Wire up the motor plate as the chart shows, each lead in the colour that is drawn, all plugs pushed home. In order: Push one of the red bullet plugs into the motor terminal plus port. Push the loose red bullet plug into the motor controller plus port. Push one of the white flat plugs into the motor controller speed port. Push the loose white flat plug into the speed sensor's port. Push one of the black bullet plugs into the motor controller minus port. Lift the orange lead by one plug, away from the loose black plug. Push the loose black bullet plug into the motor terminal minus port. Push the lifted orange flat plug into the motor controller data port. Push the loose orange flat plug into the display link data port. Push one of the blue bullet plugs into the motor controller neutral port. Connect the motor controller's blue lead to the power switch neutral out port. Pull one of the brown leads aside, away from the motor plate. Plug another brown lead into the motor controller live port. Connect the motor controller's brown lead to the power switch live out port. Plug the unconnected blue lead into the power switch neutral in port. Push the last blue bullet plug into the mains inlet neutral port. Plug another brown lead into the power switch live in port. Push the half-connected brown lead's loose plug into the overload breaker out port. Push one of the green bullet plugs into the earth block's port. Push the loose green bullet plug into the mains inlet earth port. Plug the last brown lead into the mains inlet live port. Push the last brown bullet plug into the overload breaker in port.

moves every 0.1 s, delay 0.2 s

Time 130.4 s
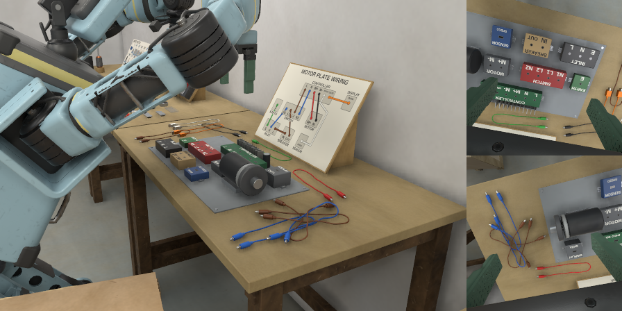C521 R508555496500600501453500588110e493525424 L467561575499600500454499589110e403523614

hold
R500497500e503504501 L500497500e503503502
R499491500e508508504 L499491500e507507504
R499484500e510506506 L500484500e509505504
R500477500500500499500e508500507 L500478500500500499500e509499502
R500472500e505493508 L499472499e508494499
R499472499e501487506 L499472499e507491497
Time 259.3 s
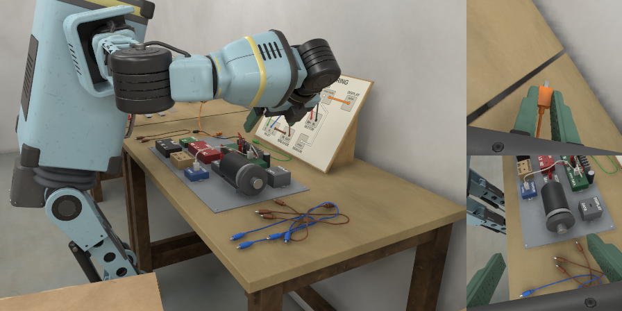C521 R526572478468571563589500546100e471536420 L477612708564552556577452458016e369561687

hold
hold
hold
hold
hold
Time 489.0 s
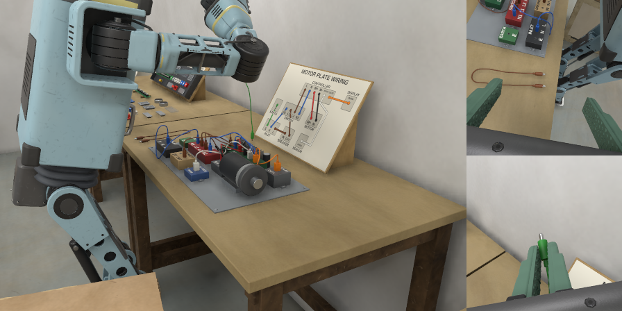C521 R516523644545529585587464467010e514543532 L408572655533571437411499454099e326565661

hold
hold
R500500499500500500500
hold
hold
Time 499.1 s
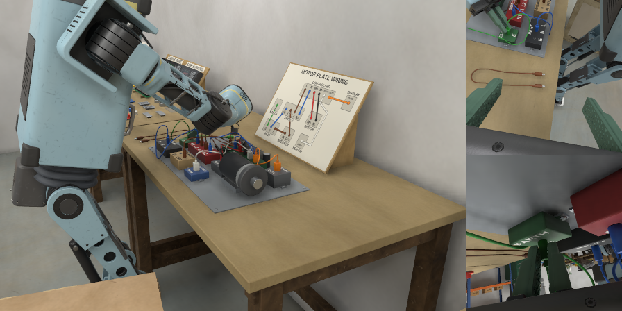C521 R467623616422562503497501400010e490582540 L407572655533571437411500454099e326565661

hold
hold
hold
hold
R500501500500500499511
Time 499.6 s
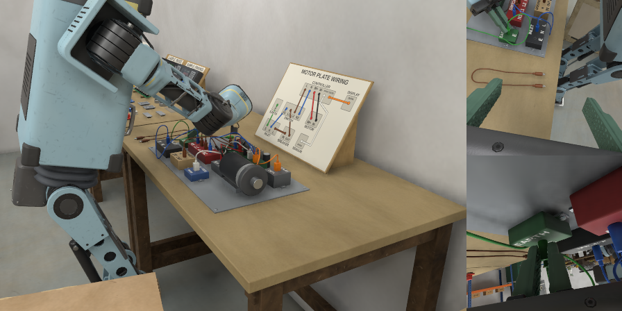C521 R467623616423563503496500400010e491582540 L407572655533571437411500454099e326565661

hold
hold
hold
R500498500
R505486500
R512471499499500500512
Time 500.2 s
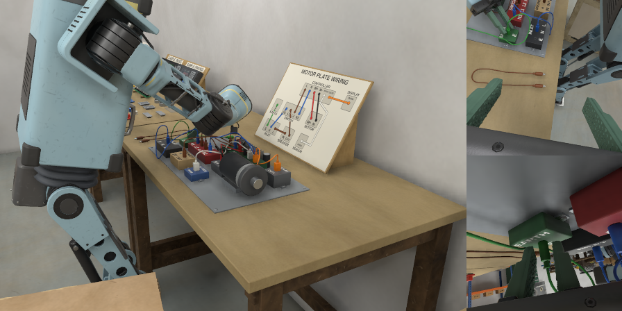C521 R467623616423564503496500400021e491582539 L408572655533571437411500454099e326565661

R518460499499500498500
R521456500500498495500
R523466505500495485500
R524481510500492474500
R522492512501490469500
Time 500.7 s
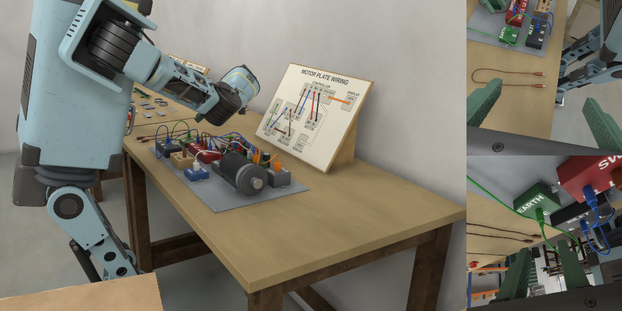C521 R475605616428569502498500400033e497575539 L408572655533571437411500454099e326565661

R521497513502490468500
R520500514503490468500
R518502514504490468500
R517505513506490468500
R516508513507491469500
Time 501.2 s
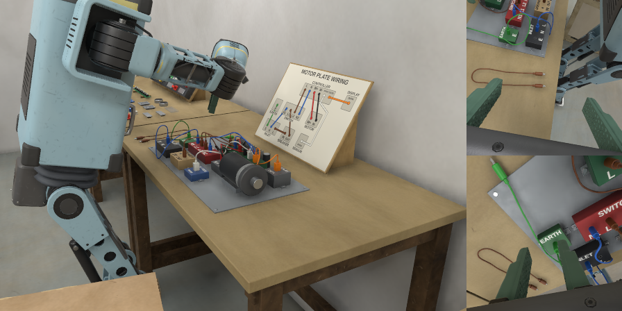C521 R487602623478598496516500401033e500559548 L408572655533571437411499454099e326565661

R515511513508491469500
R514513512509490469500e498502500
R513517511510490470500
R511521510511490471500
R510527507511491474500
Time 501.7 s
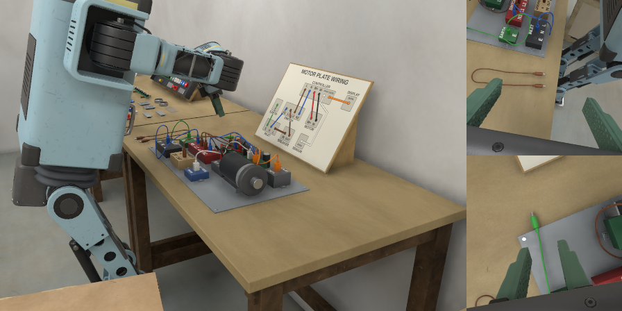C521 R495608630536592512533499406033e499555550 L408572655533571437411500454099e326565661

R508531505510493479500e496511500
R507531504506496488500e495506504
R506527503502498496500e494505504
R504516502
R501506500
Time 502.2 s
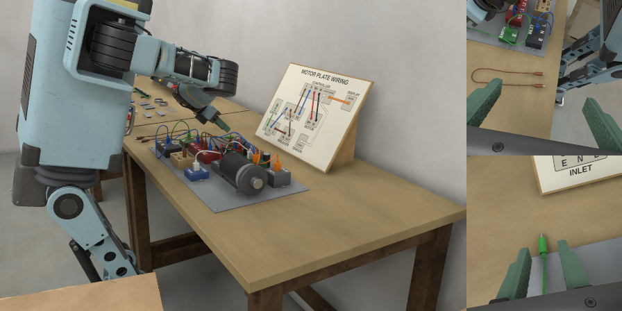C521 R500623634564570531545499411033e497560551 L407572655533571437411499454099e326565661

hold
hold
hold
R501501502500498500500
R502503504500495500500
R503504504500493501500
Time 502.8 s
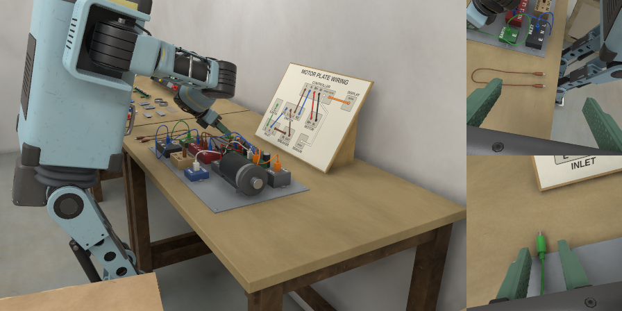C521 R500626634564570532545499411033e496561551 L408572655533571437411500454099e326565661

R503503504500493501490
R503503504501495500500
R502504503501497500500
R502505502
R503504502500499500500
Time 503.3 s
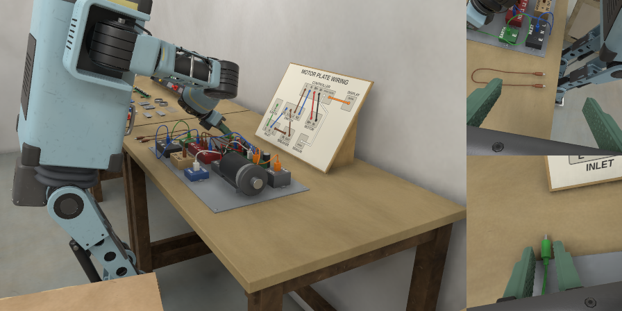C521 R502627636560570539555500416023e498560549 L408572655533571437411500454099e326565661

R503504503500498500500
R502505502
R501506501
R500505501
R499505500
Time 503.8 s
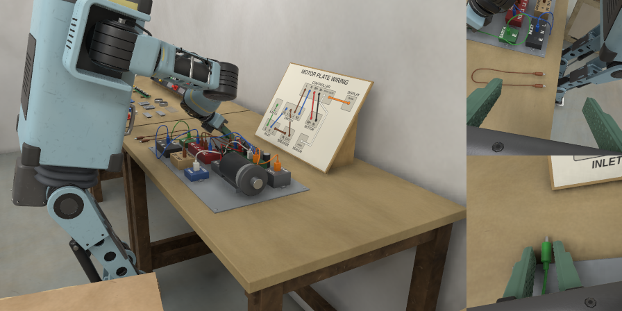C521 R503630637559571540556500417023e497562549 L408572655533571437411500454099e326565661

R500500500
hold
hold
hold
hold
